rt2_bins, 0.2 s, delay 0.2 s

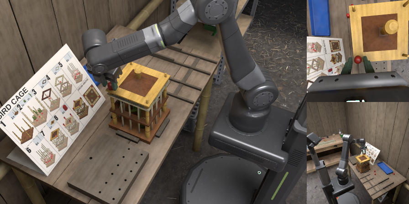R 537 227 206, 0 -21 -98, -100 0 0, 33. Base. Camera 10 929 1081, 30 -60 -75, -89 -45 0

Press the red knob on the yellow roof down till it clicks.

0 128 127 134 141 127 128 179 128 128 128
